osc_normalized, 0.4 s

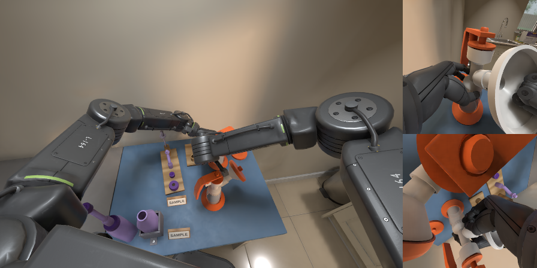R 472 49 143, 73 -43 -54, -15 67 -73, 0, tips 11 35 102, 20 40 105, 5 43 106, -7 35 51, -18 34 46. L 530 51 100, -52 -55 -65, -68 73 -8, 35, tips 16 -24 103, 25 -73 105, 2 -69 106, -8 -36 47, -18 -35 43. Base. Camera 129 19 660, 64 16 -76, 24 -97 0

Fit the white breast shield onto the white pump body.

[0.027, -0.023, -0.014, 0.000, 0.000, 0.000, 1.00, 0.000, 0.000, 0.000, 0.000, 0.000, 0.000, 0.000, 0.000, 0.000, 0.000, 0.000, 0.000, 0.000, 0.000, 0.000, -0.008, 0.000, -0.003, 0.000, 0.000, 0.000, 0.50, 0.000, 0.000, 0.000, 0.000, 0.000, 0.000, 0.000, 0.000, 0.000, 0.000, 0.000, 0.000, 0.000, 0.000, 0.000, 0.000, 0.000, 0.000]
